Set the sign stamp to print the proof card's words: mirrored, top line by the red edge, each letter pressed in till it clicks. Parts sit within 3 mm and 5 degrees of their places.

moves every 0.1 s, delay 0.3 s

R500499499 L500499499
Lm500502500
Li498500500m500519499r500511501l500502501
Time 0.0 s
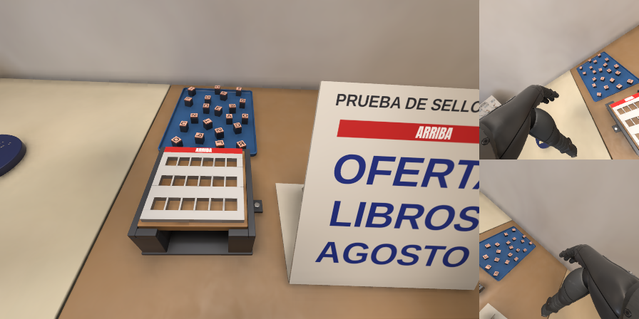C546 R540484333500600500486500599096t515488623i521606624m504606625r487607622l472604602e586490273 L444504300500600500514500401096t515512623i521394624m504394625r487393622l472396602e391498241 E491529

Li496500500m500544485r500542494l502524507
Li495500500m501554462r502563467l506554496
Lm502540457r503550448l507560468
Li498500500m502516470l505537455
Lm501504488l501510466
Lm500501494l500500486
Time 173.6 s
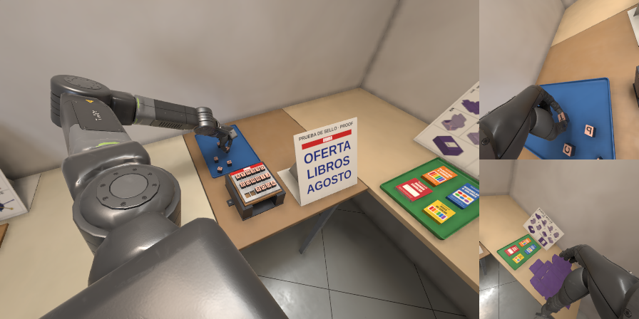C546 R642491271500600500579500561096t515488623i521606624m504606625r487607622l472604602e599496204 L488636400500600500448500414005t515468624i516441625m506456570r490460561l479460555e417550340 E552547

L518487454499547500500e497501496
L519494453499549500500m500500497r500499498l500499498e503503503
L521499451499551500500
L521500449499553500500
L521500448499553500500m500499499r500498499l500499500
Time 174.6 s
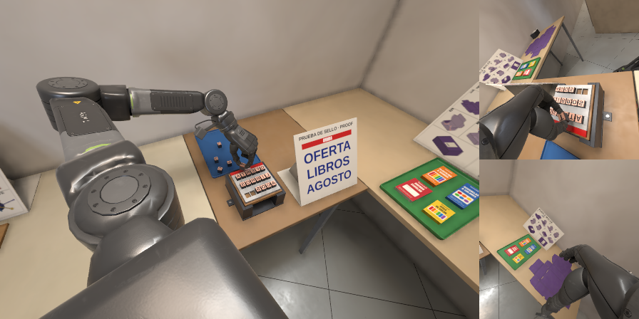C546 R642491271500600500579500561096t515488623i521606624m504606625r487607622l472604602e599497205 L505619357500600501413500550006t515468624i516441625m507455563r490457556l478458551e418551341 E552547

L505507484500516500500
L502505492
hold
L500500498500500500500
hold
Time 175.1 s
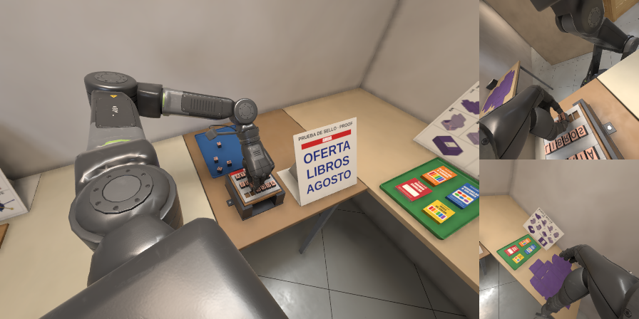C546 R642491271500600500579500561096t515488623i521606624m504606625r487607622l472604602e598496205 L511621341501600500458500591006t515468624i516441625m507455563r490457556l478458551e431552350 E552547

hold
hold
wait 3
L500502499500498500500
L500505499500497500500
L500507498
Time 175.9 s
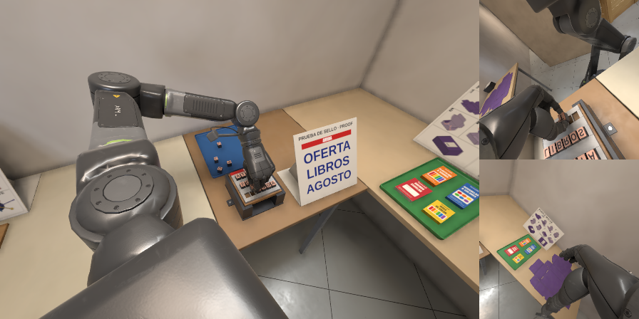C546 R642491271500600500579500561096t515488623i521606624m504606625r487607622l472604602e599496205 L511622340501600500459500591006t515468624i516441625m507455563r490457556l478458551e432553350 E552547

L500506498500499500500
L500505498
L500504499
L501503499
L500503499
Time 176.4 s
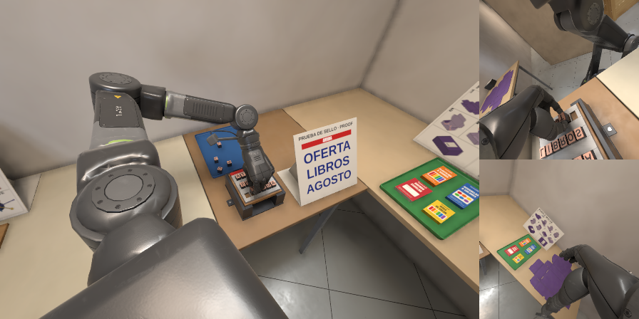C546 R642491271500600500579500561096t515488623i521606624m504606625r487607622l472604602e599496205 L511625340501600500457500590006t515468624i516441625m507455563r490457556l478458551e432553350 E552547

hold
L500500499
hold
hold
hold
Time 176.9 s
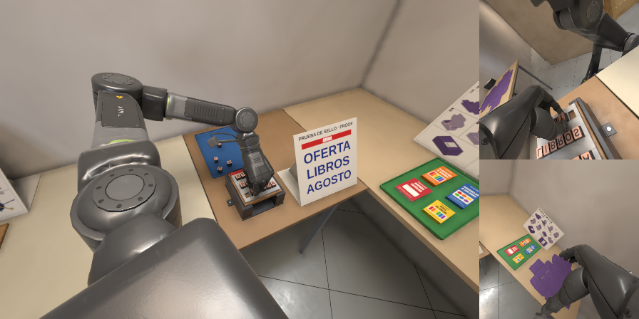C546 R642491271500600500579500561096t515488623i521606624m504606625r487607622l472604602e599496205 L511627340501600500457501590006t515468624i516441625m507455563r490457556l478458551e433553351 E552547

L500503498t502482494i503516494
L500507498t502481494i503517494
L500510499
L500510499t502482494e503500502
L499510499i503518493e505498503
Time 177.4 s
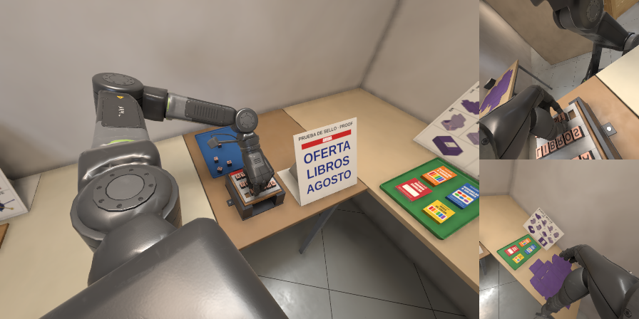C546 R642491271500600500579500561096t515488623i521606624m504606625r487607622l472604602e599496205 L511628340501600500457500590005t515468624i516441625m507455563r490457556l478458551e433553351 E552547

Le504499502
hold
Lt502479493i503519492
L499510500500500501500t502478493i503520492
Lt502478492i503521491
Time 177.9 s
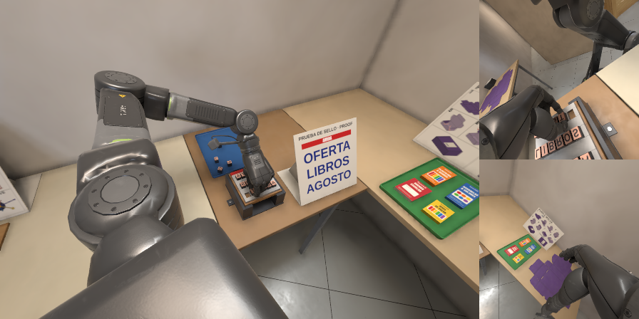C546 R642491271500600500579500561096t515488623i521606624m504606625r487607622l472604602e599497205 L512629341501600500456501590006t515469624i516442625m507455563r490457556l478458551e434553352 E552547

hold
L498508499t500488497i500511496
L497503499t498500500i496501499
L497500499t498501500i496499500
L498499499t499501500i499498500
L499498499t500502500i499498500
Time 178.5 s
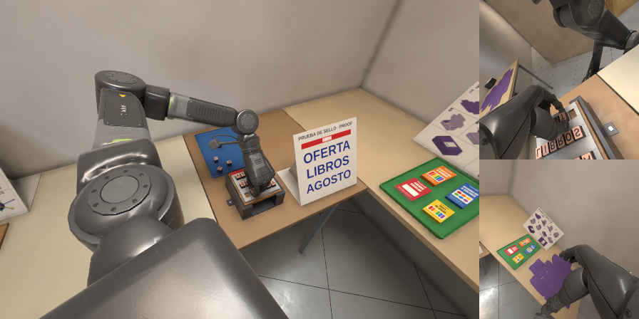C546 R642491271500600500579500561096t515488623i521606624m504606625r487607622l472604602e598496205 L512629341501600500456500590006t517469624i521442625m507455563r490457556l478458551e434553352 E552547

L500497499t500503500i499498500
L500494499t500502500
L500488499500500501500t500499500
L500482499t500501500i500498500
L500477499500499500500t500501500i500497500m500500502r500501502l500501501
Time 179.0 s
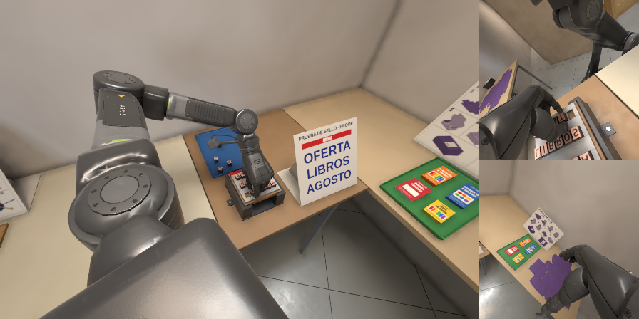C546 R642491271500600500579500561096t515488623i521606624m504606625r487607622l472604602e598496205 L511628340500600500456500590011t515472624i516438625m507455563r490457556l478458551e433553351 E552547

L499481500500495500500i500496500m500502504r500502504l501502503
L498489501500491500500i499497500m500502507r500504505l501502506
L496497504500484500500m500500505r500502506l500501504
L494499507500477500500m500499504r500500504l500500502
L491499509500469500500m500499503r500499503l500500502
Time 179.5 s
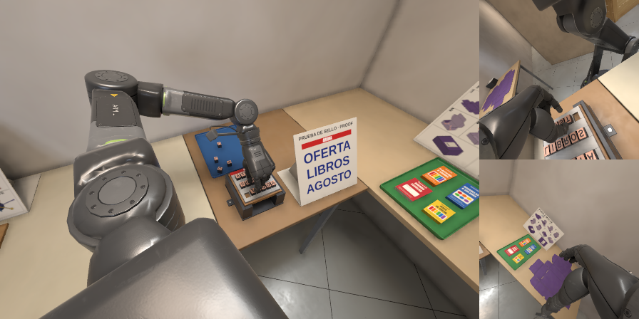C546 R642491271500600500579500561096t515488623i521606624m504606625r487607622l472604602e598496205 L511620340500600500454500589013t515473624i516435625m507455565r490458558l478459552e431551350 E552547

L489499511500461500500r500500502
L488499513500455500500m500500502r500500502
L487499515500452500500l501500501
L487499515500452500500m500500502
L488498514500454500500e477497476
